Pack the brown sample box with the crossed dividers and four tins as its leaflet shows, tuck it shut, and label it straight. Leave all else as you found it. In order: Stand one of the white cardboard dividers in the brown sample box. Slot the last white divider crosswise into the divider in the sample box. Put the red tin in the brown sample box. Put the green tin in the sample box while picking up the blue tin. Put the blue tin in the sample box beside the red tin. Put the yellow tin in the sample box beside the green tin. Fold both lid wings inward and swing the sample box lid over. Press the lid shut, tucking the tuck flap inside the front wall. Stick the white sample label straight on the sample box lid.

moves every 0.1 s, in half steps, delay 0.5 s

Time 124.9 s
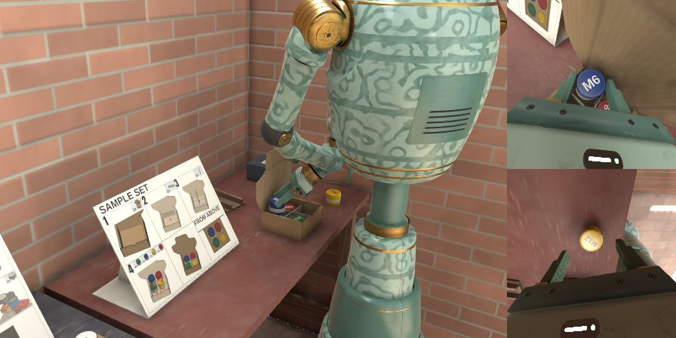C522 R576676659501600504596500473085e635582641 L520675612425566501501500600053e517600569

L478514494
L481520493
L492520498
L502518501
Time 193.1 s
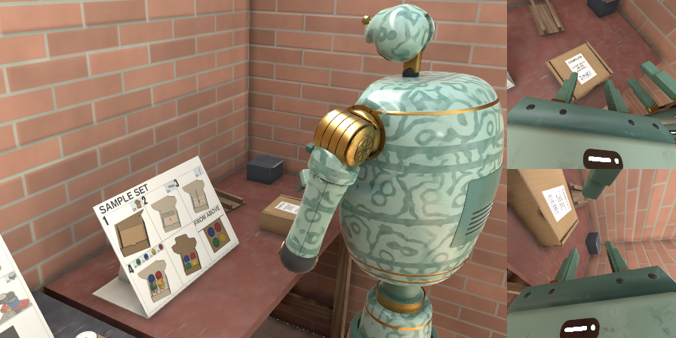C522 R564660615424524561479403511050e652628634 L544657600481565574597500526050e528656501

hold
hold
hold
hold
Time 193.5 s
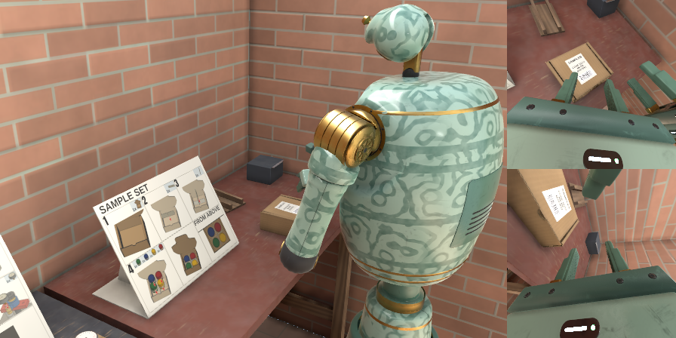C522 R564660615424524561479403511050e652628634 L544657600481565574597500526050e528656501

done
